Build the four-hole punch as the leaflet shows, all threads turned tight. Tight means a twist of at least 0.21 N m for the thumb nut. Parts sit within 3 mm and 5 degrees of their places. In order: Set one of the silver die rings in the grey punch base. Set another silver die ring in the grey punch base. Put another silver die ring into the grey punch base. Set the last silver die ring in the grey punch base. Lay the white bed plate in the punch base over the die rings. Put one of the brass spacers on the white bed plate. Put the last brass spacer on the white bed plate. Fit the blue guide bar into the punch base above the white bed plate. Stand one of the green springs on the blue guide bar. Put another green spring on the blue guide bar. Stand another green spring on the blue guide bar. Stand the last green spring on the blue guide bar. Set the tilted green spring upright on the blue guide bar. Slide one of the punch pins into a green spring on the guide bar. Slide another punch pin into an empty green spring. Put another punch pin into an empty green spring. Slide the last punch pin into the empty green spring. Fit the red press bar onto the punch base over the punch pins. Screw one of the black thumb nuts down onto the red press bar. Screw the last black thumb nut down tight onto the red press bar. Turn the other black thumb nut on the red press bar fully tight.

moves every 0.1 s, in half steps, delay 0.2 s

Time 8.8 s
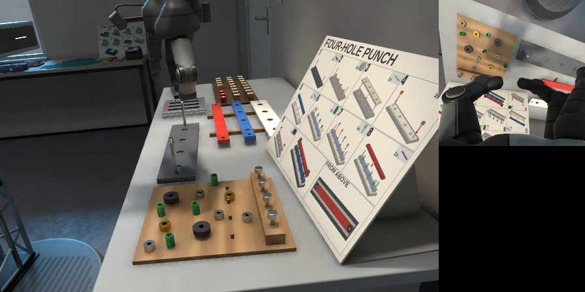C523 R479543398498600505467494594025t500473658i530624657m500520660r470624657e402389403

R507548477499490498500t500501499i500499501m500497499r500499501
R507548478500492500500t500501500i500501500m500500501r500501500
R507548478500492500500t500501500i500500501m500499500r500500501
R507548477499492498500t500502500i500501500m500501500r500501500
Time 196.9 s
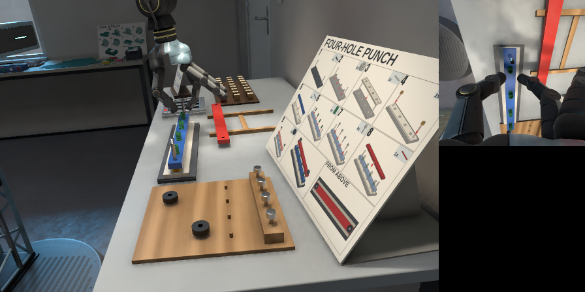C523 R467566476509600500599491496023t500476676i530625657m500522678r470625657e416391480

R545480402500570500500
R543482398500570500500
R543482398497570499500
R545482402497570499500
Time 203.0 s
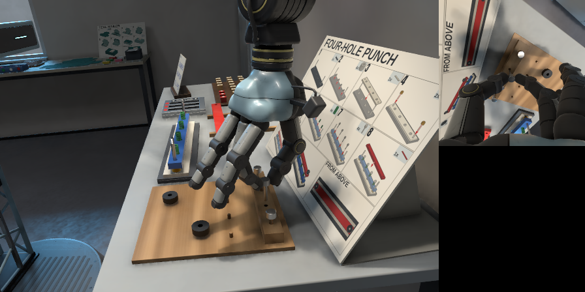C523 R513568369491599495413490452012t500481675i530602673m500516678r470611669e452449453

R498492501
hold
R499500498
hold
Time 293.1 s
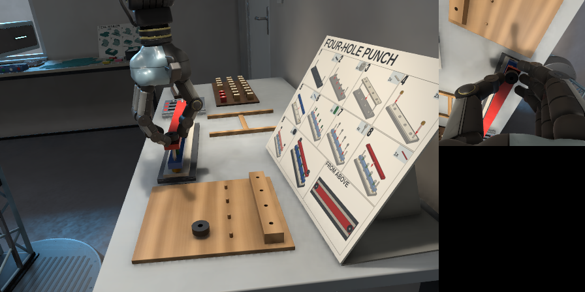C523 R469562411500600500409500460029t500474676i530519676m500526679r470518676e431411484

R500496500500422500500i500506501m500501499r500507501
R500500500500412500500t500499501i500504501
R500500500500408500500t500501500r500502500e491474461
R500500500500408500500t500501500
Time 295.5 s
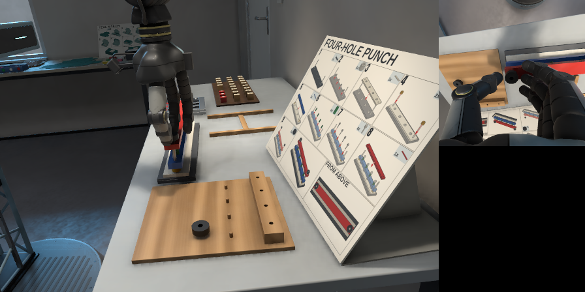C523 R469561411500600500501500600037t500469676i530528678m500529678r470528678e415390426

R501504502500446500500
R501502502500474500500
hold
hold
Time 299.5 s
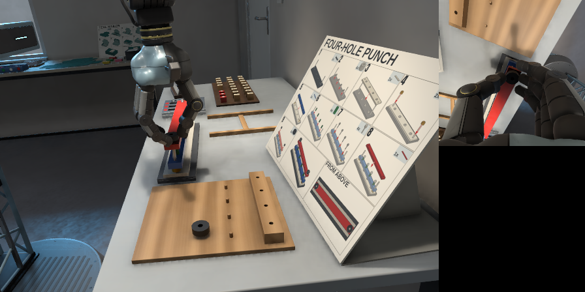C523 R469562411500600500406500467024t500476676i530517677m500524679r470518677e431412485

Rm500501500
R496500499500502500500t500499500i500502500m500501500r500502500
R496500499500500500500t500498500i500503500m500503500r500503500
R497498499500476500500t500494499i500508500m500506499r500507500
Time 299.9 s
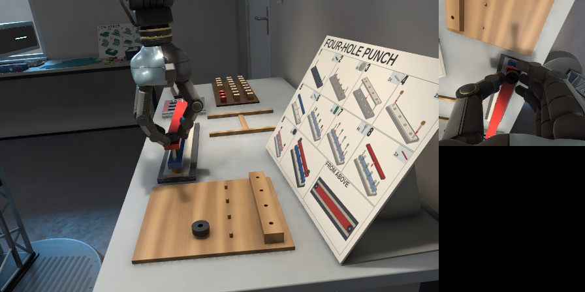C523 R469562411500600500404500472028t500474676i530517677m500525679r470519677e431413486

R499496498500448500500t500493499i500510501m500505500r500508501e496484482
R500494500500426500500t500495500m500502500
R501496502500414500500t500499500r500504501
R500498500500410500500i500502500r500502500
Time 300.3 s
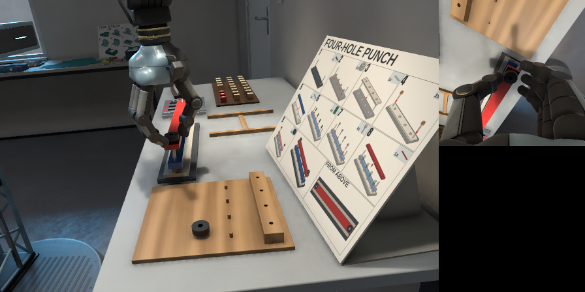C523 R468561411500600500419500441039t500468676i530526678m500530679r470527678e430409482

R499500498500410500500
R500500500500410500500e491476463
R500498500500408500500
R500498500498406501500
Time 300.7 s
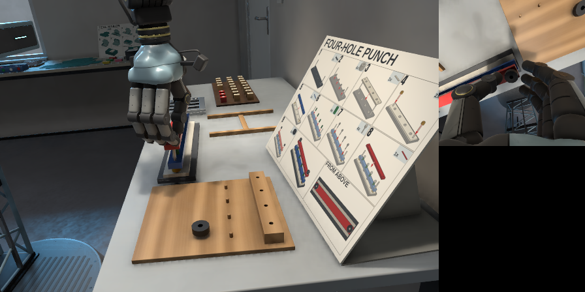C523 R468561411500600500466500406038t500468676i530528678m500530679r470528678e429404475

R500498500500404500500
R500500500500402500500
R500500500500400500500
R500500500500398500500e486482452
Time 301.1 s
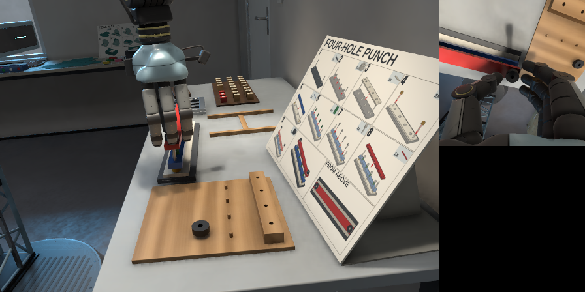C523 R468561411500600500536500407038t500468676i530528678m500530679r470529678e426399466

R500498500500396500500
R500498500500394500500
R499498498500392500500
R499500498500392500500
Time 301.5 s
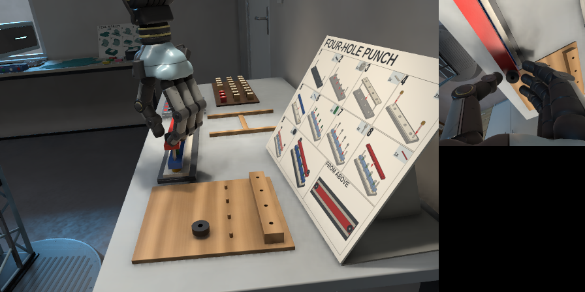C523 R468561411500600500595500468038t500468676i530528678m500530679r470529678e422394451

R500500500500392500500
R500500500500390500500
R500498500500390500500e486494454
R500500500500392500500
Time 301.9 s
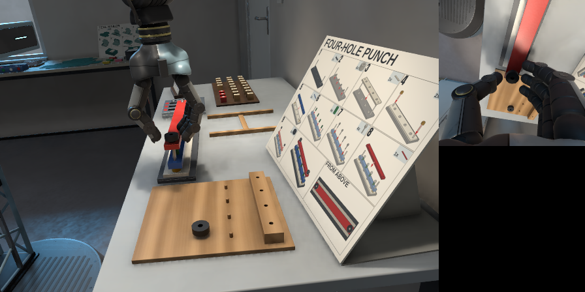C523 R468561411500600500588500548038t500468676i530528678m500530679r470529678e419391439

R500500500498392501500
R499500498500392500500
R500500500500392500500
R500500500500392500500
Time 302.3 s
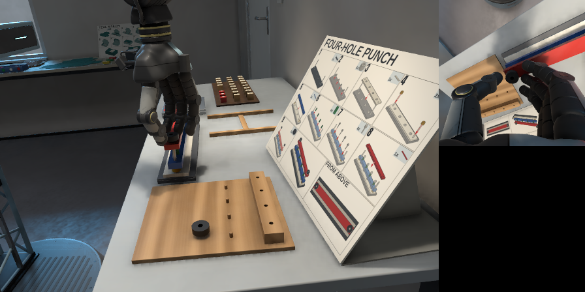C523 R469561411500600500535500594038t500468676i530528678m500530679r470529678e417390432

R501502502500402500500
R500504500500420500500
R500506500500446500500e497504478
R500504500500476500500
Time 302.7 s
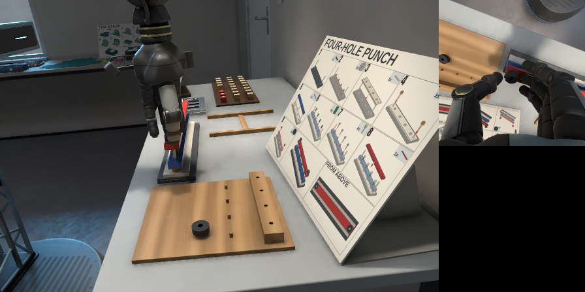C523 R469562411500600500460500592038t500468676i530528678m500530679r470529678e413391420

hold
hold
Rt500502500i500499500m500497499r500499500
Rt500505500i500496500m500494499r500495500
R500498500500502500500t500505500m500494500
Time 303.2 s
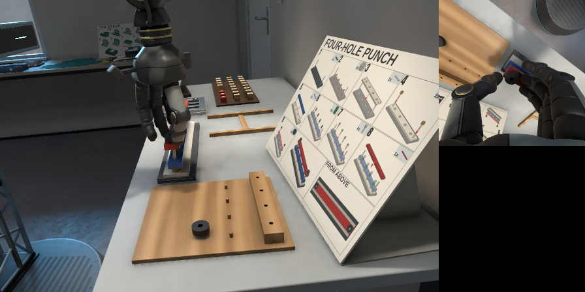C523 R469562411500600500445500584037t500469676i530528678m500529678r470528678e413392417

R499498498500504500500t500505500i500496500m500495500r500495500
Rt500505500i500496500m500495500r500495500
R500500500500506500500t500505500i500496500m500499500r500496500
R502500499500528500500t500501500i500501500r500501500
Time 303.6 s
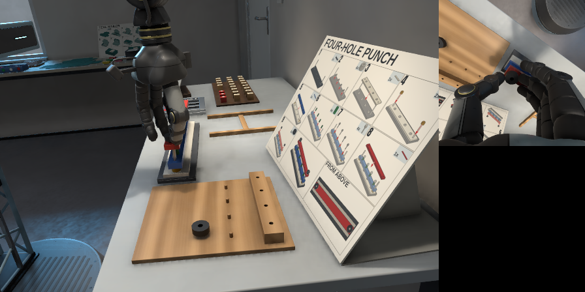C523 R469562410500600500446500584027t500474676i530524678m500524678r470523678e413391417

R500500500500552500500t500504499i500499500m500497499r500500499
R498500501500576500500t500508497i500498499m500494498r500497499
R497500499500594500500t500511496i500495499m500492498r500495499
R498500501500602500500t500510496r500496499
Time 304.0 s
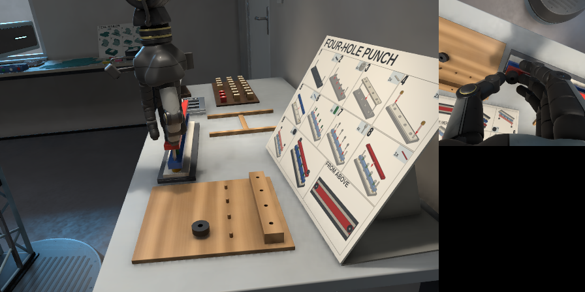C523 R469562410500600500471500596025t500476676i530522678m500524678r470522677e414391420

R498500501500602500500t500510496i500496499m500490497r500496499e516500552
R498500501500602500500t500509497
R498500501500602500500m500489497
R498500501500602500500
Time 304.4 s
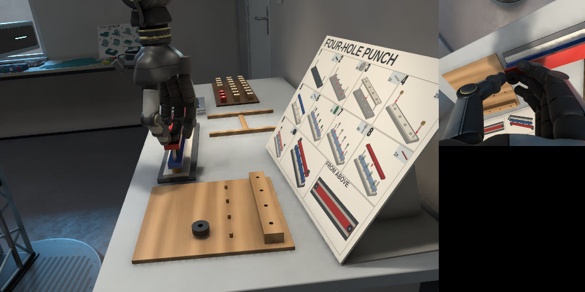C523 R468562410500600500554500584023t500478675i530517676m500524678r470516676e417391432

R498500501500602500500e515506556
R500500500500602500500
R501500502500602500500t500507498m500489497
R500500500500600500500
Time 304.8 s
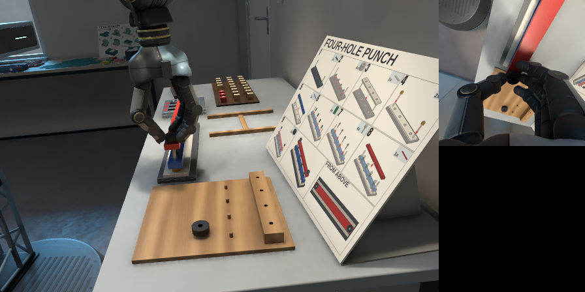C523 R468562411500600500597500523023t500479675i530517676m500525679r470515676e420392443

R500500500500600500500t500506498r500501500
R500500500500602500500e519518561
R500500500501602502500
R500500500501602502500i500501500
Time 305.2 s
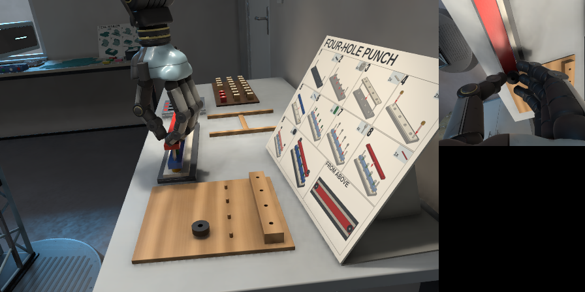C523 R468562411500600500586500449023t500478675i530517676m500525679r470516676e423395454

R497500499500602500500
R497500499500600500500
R497502499500598500500
R497500499500596500500e514530554
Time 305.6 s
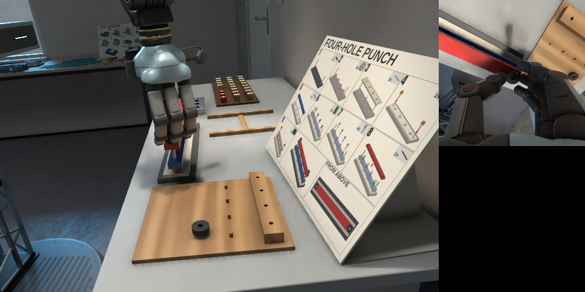C523 R469562411500600500536500407023t500478675i530518676m500524679r470516676e426398463

R497500499501594502500
R498502501501592502500
R496502499500592500500
R496500499500592500500e509530544
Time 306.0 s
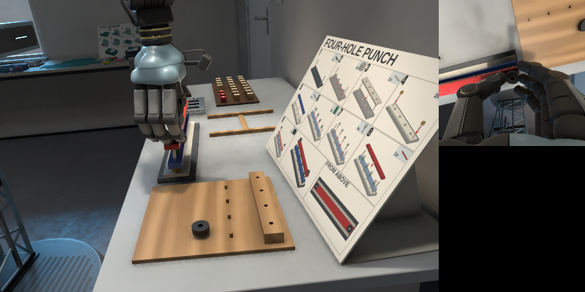C523 R469562411500600500466500406023t500477676i530518676m500524679r470516676e429404474

R496502501501590502500
R498502501501586502500t500509497i500499500r500499500
R496502499500574500500
R496502501500558500500t500506498m500494498e507520525
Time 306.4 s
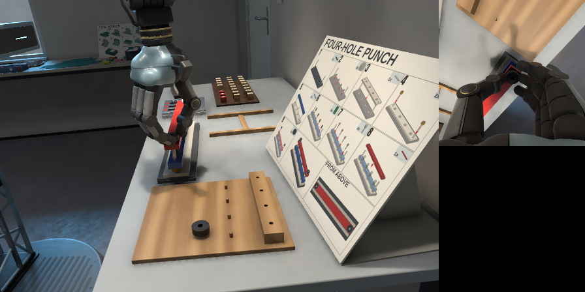C523 R469562411500600500410500456023t500477676i530518676m500523679r470516676e431412484

R496500501501532502500t500501500i500501500m500499500r500501500
R496502501501510502500t500499500m500501500
R494502500500502500500i500502500r500502500
Rt500499500i500502500m500501500r500502500
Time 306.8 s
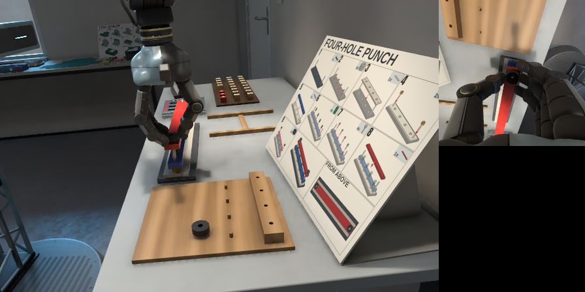C523 R469562411500600500402500482025t500476676i530518676m500524679r470516676e432415488

R496502501500502500500i500502500r500502500
Rt500497499i500504500m500504500r500504500
Rt500494500i500507501m500505500r500508501
Rt500494499i500507501r500509501
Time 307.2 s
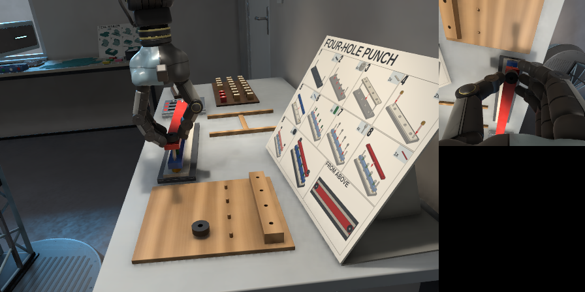C523 R469562411500600500401500484028t500474676i530520676m500525679r470518676e432414488

Ri500506501m500502499r500507501
Rt500499500r500504501
hold
hold
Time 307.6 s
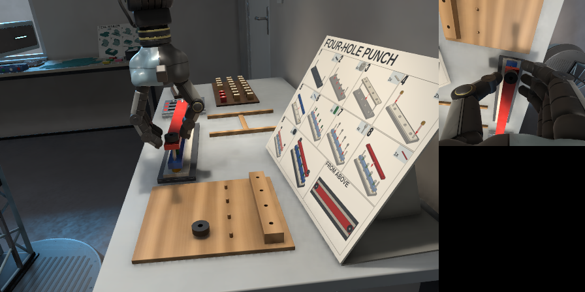C523 R468562411500600500401500484038t500468675i530527677m500529678r470527677e432414488

R500486500t500499500i500503500m500501500r500503500
R501472496500498500500
R504458482500488500500
R512452460500474500500m500501500
R521466431501456502500e507488447
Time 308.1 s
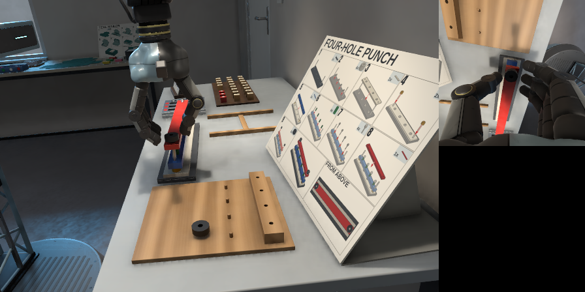C523 R469559411500600500401500483039t500468676i530530678m500530678r470530678e431413488

R528484408501440502500e521504421
R532502398500432500500e529512405
R532512396499432498500e529518401
R529526401499434498500
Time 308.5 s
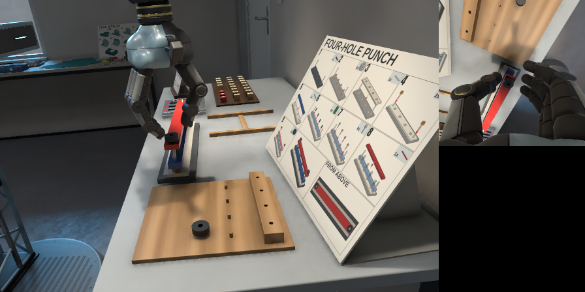C523 R473552397500600500411500454040t500467676i530531678m500530678r470531678e432410477

R529540405500438500500
R526550411500442500500
R525552418499446498500
R521552433499454496500
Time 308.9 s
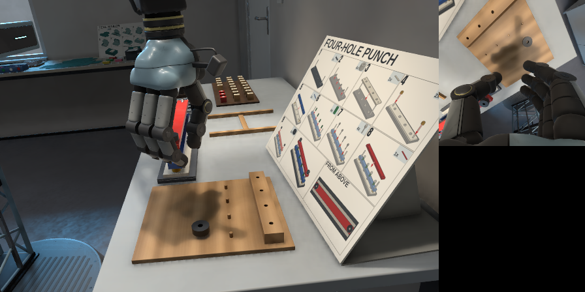C523 R480559373499600500449500414040t500467676i530531678m500531678r470531678e440418451

R516550448499464498500
R511546471499478498500e514538466
R504542488
R500530500
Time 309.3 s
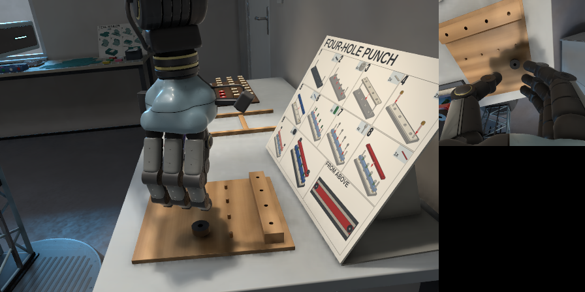C523 R484570360499600501478501402040t500467676i530531678m500531678r470531678e443427437

R500518500
R500508500
hold
hold
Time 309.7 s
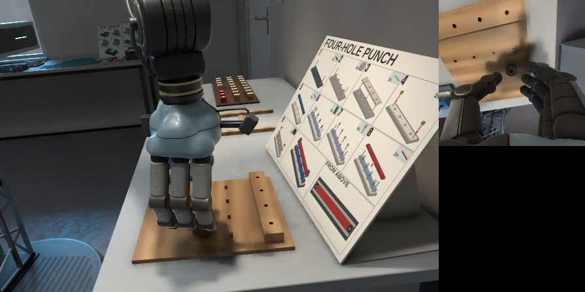C523 R485576359500600501480501402040t500467676i530531678m500531678r470531678e444430436

hold
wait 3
R500508500
R502518499
R503526501
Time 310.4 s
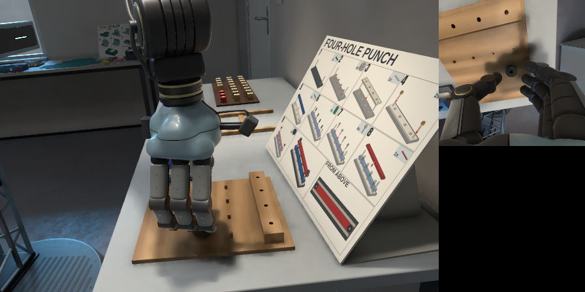C523 R485577359500600500480500402040t500467676i530531678m500531678r470531678e445431436

R503528501
R501522502
R500516500
R499512498
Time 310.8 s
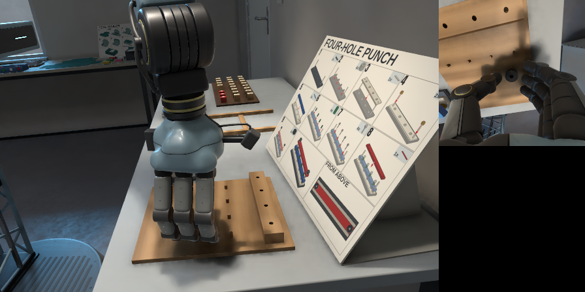C523 R485582359500600500480500402040t500467676i530531678m500531678r470531678e446434435

R499510498
hold
Rt500501500m500499500r500499500
Rt500505500i500496500m500496500r500496500
Rt500508500i500492500m500492500r500492500
